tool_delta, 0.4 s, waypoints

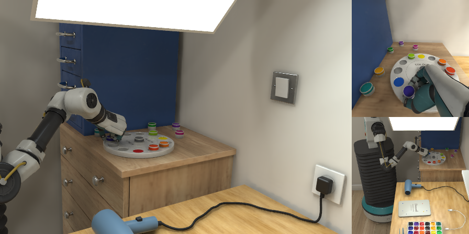R -201 344 1105, -20 81 55, 94 0 34, 16, tips 14 25 124, 15 68 126, 7 45 65, -10 42 57, -21 41 52. Base. Camera 377, 1 23 97, 100 -5 0

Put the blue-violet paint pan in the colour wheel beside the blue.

R500500500500500500505t499497500i500503500m500500500r500500500l500500499 B500500500
